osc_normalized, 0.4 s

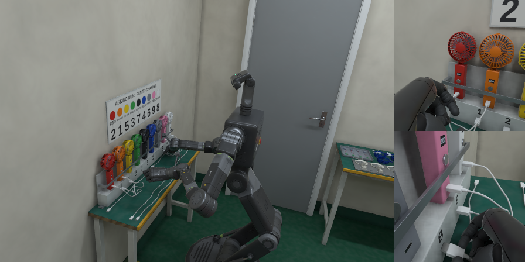R 599 -303 21, 59 -3 -81, -3 -100 2, 4, tips 18 33 106, 18 60 108, 6 44 67, -10 42 60, -22 40 54. L 440 246 162, 67 -33 -66, -66 -67 -34, 9, tips 17 -30 106, 18 -64 108, 7 -44 74, -10 -40 66, -21 -39 59. Base. Camera -225 1486 1023, 29 -88 -38, -94 -34 7

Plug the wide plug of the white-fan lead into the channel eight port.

[0.000, -0.001, 0.044, 0.000, 0.000, 0.000, 0.97, 0.000, 0.000, 0.000, 0.000, 0.000, 0.000, 0.000, 0.000, 0.000, 0.000, 0.000, 0.000, 0.000, 0.000, 0.000, 0.000, 0.000, 0.000, 0.000, 0.000, 0.000, 0.80, 0.000, 0.000, 0.000, 0.000, 0.000, 0.000, 0.000, 0.000, 0.000, 0.000, 0.000, 0.000, 0.000, 0.000, 0.000, 0.000, 0.000, 0.000]
